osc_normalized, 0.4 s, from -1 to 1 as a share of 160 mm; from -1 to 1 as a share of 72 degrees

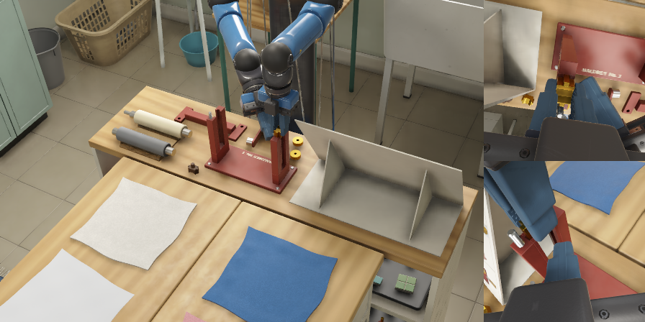R 620 1 152, 80 34 -50, 39 -92 0, 0. L 639 34 193, 0 0 -100, -38 -92 0, 19. Base. Camera 1963 204 1342, -71 -15 -69, -14 99 -7

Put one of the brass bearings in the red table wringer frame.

[0.026, 0.057, 0.000, 0.000, 0.000, 0.000, 0.99, 0.001, 0.002, -0.025, 0.000, 0.000, 0.000, 0.71, 0.000, 0.000, 0.000]
